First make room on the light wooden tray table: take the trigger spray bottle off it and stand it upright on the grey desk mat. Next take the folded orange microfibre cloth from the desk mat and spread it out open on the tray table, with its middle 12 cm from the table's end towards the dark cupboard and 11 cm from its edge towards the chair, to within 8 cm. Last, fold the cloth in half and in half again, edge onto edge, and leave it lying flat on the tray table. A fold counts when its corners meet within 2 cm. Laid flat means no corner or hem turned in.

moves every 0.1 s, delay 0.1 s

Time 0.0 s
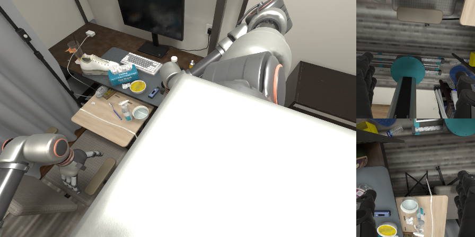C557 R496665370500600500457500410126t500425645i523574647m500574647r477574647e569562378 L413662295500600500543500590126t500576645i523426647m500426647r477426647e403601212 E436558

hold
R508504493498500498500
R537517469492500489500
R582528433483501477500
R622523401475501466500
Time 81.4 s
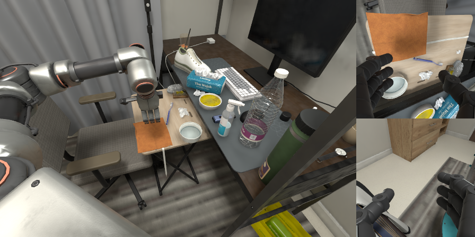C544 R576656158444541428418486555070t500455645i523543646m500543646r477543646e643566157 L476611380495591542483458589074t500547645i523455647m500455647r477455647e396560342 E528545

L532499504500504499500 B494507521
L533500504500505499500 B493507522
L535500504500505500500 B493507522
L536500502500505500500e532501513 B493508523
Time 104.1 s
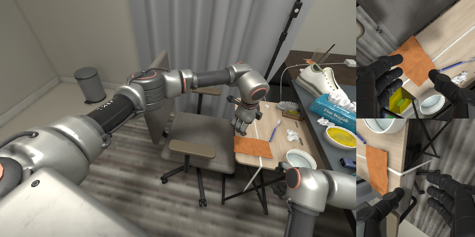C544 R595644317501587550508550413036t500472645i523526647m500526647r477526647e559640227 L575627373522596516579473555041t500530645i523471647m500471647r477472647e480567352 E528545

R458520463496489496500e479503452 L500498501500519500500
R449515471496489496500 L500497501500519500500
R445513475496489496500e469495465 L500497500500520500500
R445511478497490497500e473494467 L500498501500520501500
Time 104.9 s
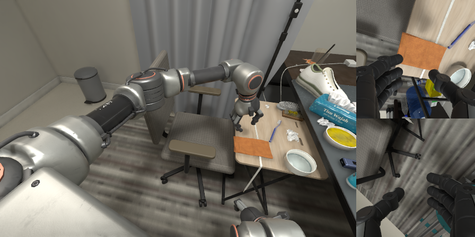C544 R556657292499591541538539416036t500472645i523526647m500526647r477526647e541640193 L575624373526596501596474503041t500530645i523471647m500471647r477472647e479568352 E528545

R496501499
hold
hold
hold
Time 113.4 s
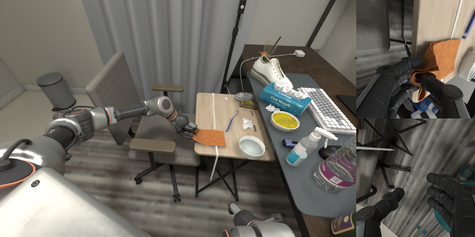C544 R552657290498591540541538417036t500472645i523526647m500526647r477526647e540639191 L521658386564577494576436493000t500508645i523504645m500490648r477503645e418595341 E528545

L504485499500500505500
L510477498501500509500
L517475498501500512500
L523477497502500514500
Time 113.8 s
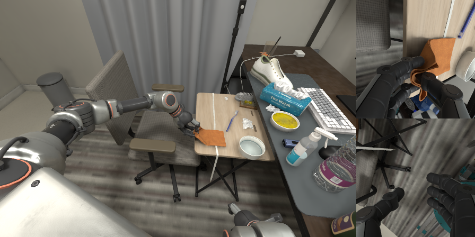C544 R553657290498591540541538417036t500472645i523526647m500526647r477526647e540639191 L524652385556582494582443492000t500508645i523504645m500490648r477504645e420591345 E528545

L527481497502500515500
L531486497502500515500
L533491497501500515500
L532497497501500513500
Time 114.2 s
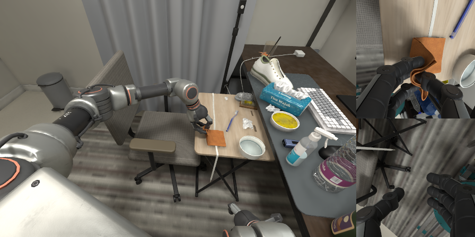C544 R552657290498591540541538417036t500472645i523526647m500526647r477526647e540639191 L536645384537593497592462491000t500507645i523504645m500490649r477504645e435582352 E528545

L528503497501500511500
L524507497502500510500
L521508498502500509500
L515506499501500506500
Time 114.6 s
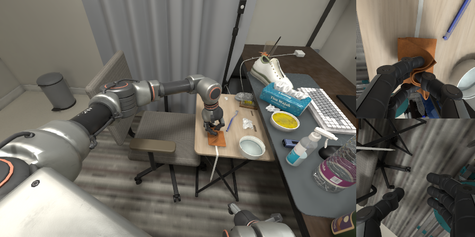C544 R552657290498591540541538417036t500472645i523526647m500526647r477526647e540639191 L547646383521598498597478491000t500507645i523504645m500489649r477504645e456578354 E528545

L506503499
hold
hold
hold
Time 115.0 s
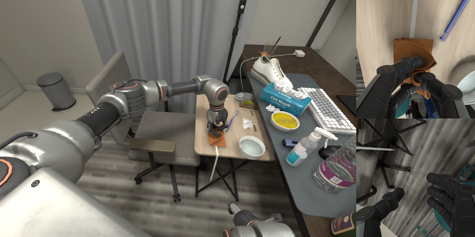C544 R552657290498591540541538417036t500472645i523526647m500526647r477526647e540639191 L549647383518598498598482491000t500507645i523504645m500489649r477504645e463577353 E528545

L507505499500500502500
L512510499500500503500
L514512499500500503500
L511512499
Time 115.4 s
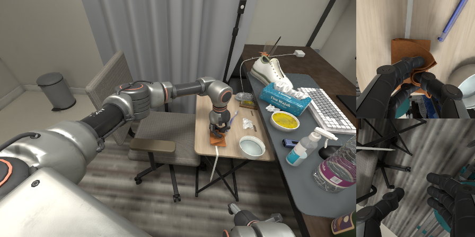C544 R552657290498591540541538417036t500472645i523526647m500526647r477526647e540639191 L553650383515599498598485491000t500507645i523504645m500489649r477504645e467578352 E528545

L508511499501500501500
L505510499
L503506500t500494497i500496501m500509497r500496501
L501502500t500501499i500489502m500503498r500490502
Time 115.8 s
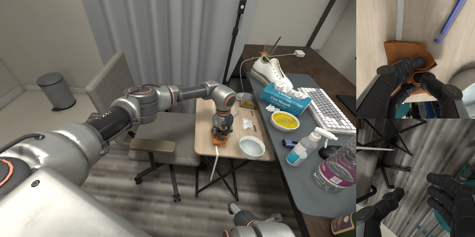C544 R552657290498591540541538417036t500472645i523526647m500526647r477526647e540639191 L556655382513599499599487491000t500507645i523504645m500489649r477504645e473580350 E528545

Lt500506500i500485502m500499498r500485502
Lt500507500i500487501
Lt500507500m500498498
Lt500504500m500499499
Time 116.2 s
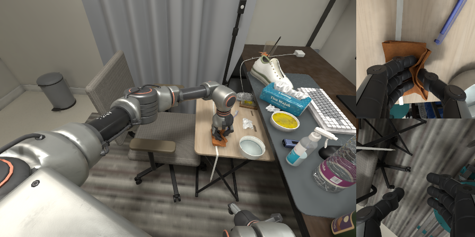C544 R552657290498591540541538417036t500472645i523526647m500526647r477526647e540639191 L556655382514599499599486491005t500512645i523490646m500489647r477490647e474580350 E528545

Lt500501500m500499500
Lt500501500i500498500m500498500r500497500
L501500500r500498500
L503500500t500502500i500497500m500497500r500497500
L504500499t500503500i500496500m500497500r500496500
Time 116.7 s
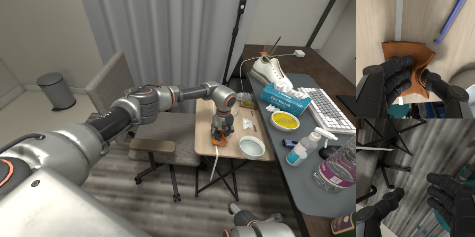C544 R552657290498591540541538417036t500472645i523526647m500526647r477526647e540639191 L556655382514599499599486491011t500515645i523487646m500487646r477487647e474580350 E528545

L503499499i500497500r500497500
L503499500t500505500i500495500m500495500r500495500
L503500500t500503500i500498500m500498500r500498500
L503500500t500506500i500494500m500494500r500494500
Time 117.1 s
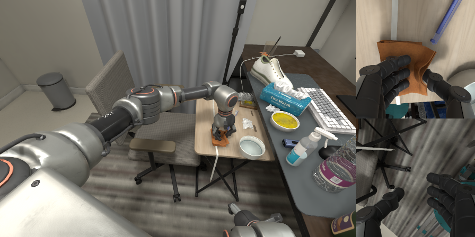C544 R552657290498591540541538417036t500472645i523526647m500526647r477526647e540639191 L558655382514599499599486491018t500518645i523483646m500483646r477483647e476580349 E528545

L503500500t500503500i500498500m500498500r500498500
L503499499t500507500i500493500m500493500r500493500
L503499499i500495500r500495500
L504499500
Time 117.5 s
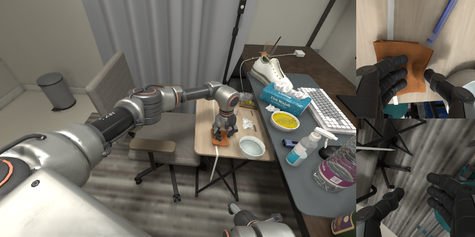C544 R552657290498591540541538417036t500472645i523526647m500526647r477526647e540639191 L559654382514599499599486491028t500524645i523478646m500478646r477478647e477580349 E528545

L503500500
L502500500
hold
L500500500
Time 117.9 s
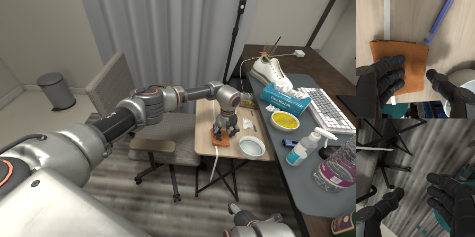C544 R552657290498591540541538417036t500472645i523526647m500526647r477526647e540639191 L560654382514599499599486491034t500527645i523475646m500475646r477475647e478579349 E528545

hold
L500499500t500501500i500499500m500499500r500499500
L499492500
L499484500t500503500i500498500m500498500r500497500
L498480500500500499500t500507500i500493500m500493500r500493500
L495479500t500507500i500493500
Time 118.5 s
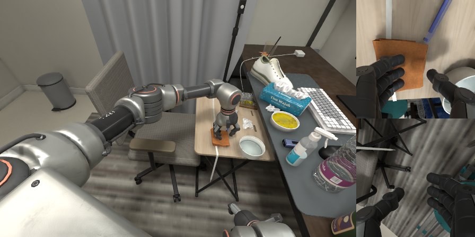C544 R552657290498591540541538417036t500472645i523526647m500526647r477526647e540639191 L560651382514599499599486491036t500528645i523474647m500474646r477474647e477578349 E528545

L488475500499500499500
L482469500499500498500
L477465500499500497500
L476465500
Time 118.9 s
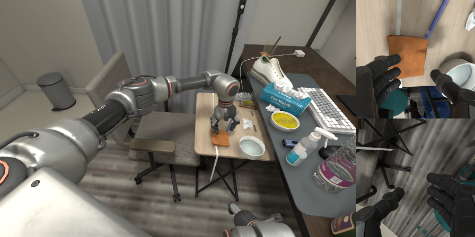C544 R552657290498591540541538417036t500472645i523526647m500526647r477526647e540639191 L555640382516599499598484491048t500534645i523467647m500468646r477468647e469573353 E528545

L476465500499500498500
L477466500499500498500
L481473500499501498500
L487481500
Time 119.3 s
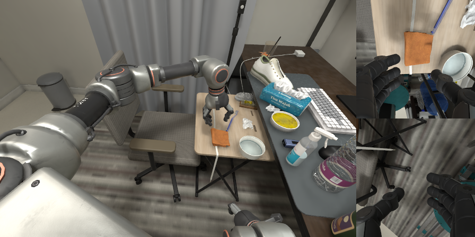C544 R552657290498591540541538417036t500472645i523526647m500526647r477526647e540639191 L545624382520598498598480491049t500534645i523467647m500467646r477468647e454567357 E528545

L494491500
L499497501500500500500
hold
L500500500
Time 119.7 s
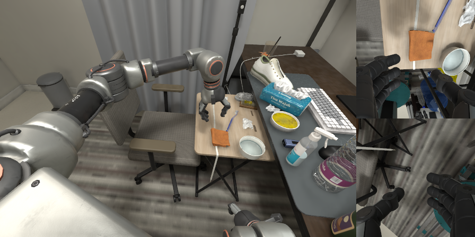C544 R552657290498591540541538417036t500472645i523526647m500526647r477526647e540639191 L541619382521598498597479490049t500534645i523467647m500467646r477468647e450565357 E528545

L501501500500499501500t500503500i500498500m500497500r500497500
L507508501501498504500t500507500i500494500m500493500r500493500
L514517501503496507500i500494500
L521527502505493512500
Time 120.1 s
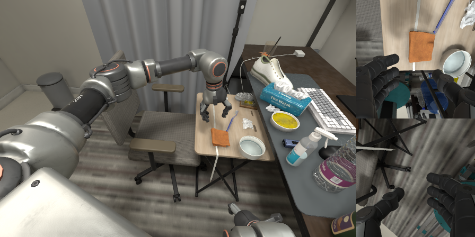C544 R553657290498591540541538417036t500472645i523526647m500526647r477526647e541639191 L543622382517599499598483492056t500538645i523464647m500464646r477464647e453565357 E528545

L526533503506492515500
L529536503506491516500
L528536503506491515500
L523533502506493513500
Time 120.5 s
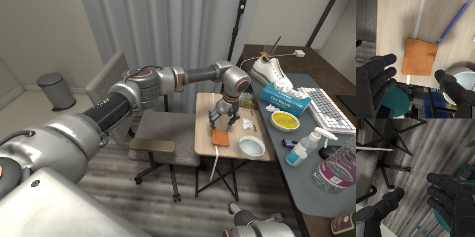C544 R552657290498591540541538417036t500472645i523526647m500526647r477526647e540639191 L554636383495600507600505504062t500541645i523461647m500461646r477461647e476566353 E528545

L517530501505495510500
L510528501503497505500
L505526500
L501520500501500500500
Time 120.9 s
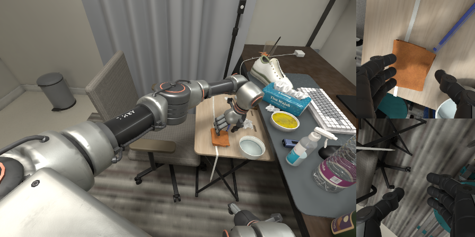C544 R552657290498591540541538417036t500472645i523526647m500526647r477526647e540639192 L560649384482598511598517511062t500541645i523461647m500461646r477461647e498571342 E528545

L500515500
L499512500
L498509501
L497506501
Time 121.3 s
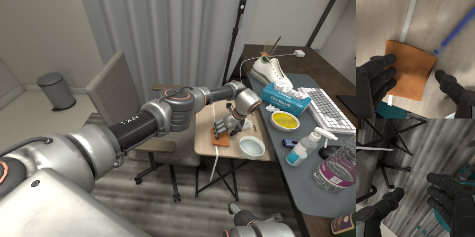C544 R552657290498591540541538417036t500472645i523526647m500526647r477526647e540639191 L560655384482598512598516511062t500541645i523461647m500461646r477461647e500574339 E528545

L495502501
L494500501
L493500501
L493500501
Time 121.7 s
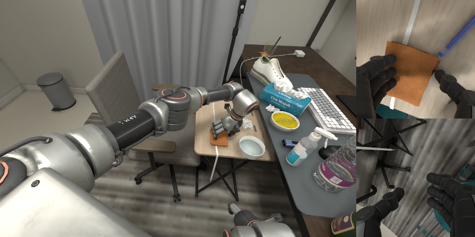C544 R552657290498591540541538417036t500472645i523526647m500526647r477526647e540639191 L558656384482598512598516511062t500541645i523461647m500461646r477461647e498575340 E528545

L492500501
L493500501
L494500501
hold
